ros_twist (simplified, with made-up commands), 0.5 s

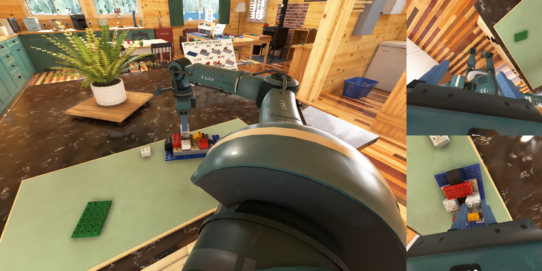R 392 -574 94, 0 1 -100, 56 -83 0, 31. L 312 164 487, 0 0 -100, 0 -100 0, 110. Base. Head -64 35. Camera 68 -79 459, 36 -73 -57, -90 -44 0

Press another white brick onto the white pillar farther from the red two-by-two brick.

right_twist: {linear: {x: 0.003, y: 0.002, z: -0.017}, angular: {x: 0.00, y: 0.00, z: 0.00}}
right_gripper: {position: 0.000}
left_twist: {linear: {x: 0.000, y: 0.000, z: 0.000}, angular: {x: 0.00, y: 0.00, z: 0.00}}
left_gripper: {position: 0.110}
cmd_vel: {linear: {x: 0.000, y: 0.000}, angular: {z: 0.000}}
head: {pan: 0.00, tilt: 0.00}
